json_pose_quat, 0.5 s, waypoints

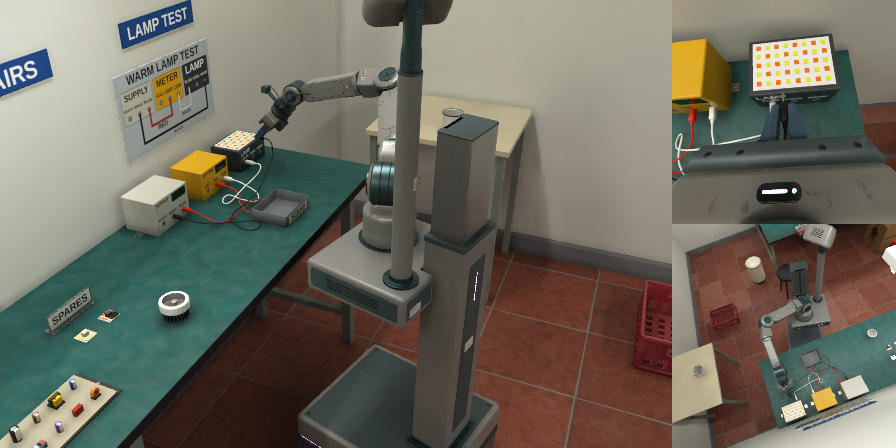R 736 -209 126, 63 17 -75, 24 -97 -2, 11. Base. Camera -769 1279 1008, 53 -68 -51, -79 -61 -1
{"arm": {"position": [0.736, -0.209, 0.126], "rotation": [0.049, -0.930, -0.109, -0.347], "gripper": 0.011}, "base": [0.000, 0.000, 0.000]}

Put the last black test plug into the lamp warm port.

{"arm": {"position": [0.752, -0.272, 0.043], "rotation": [0.046, -0.929, -0.106, -0.350], "gripper": 0.000}}
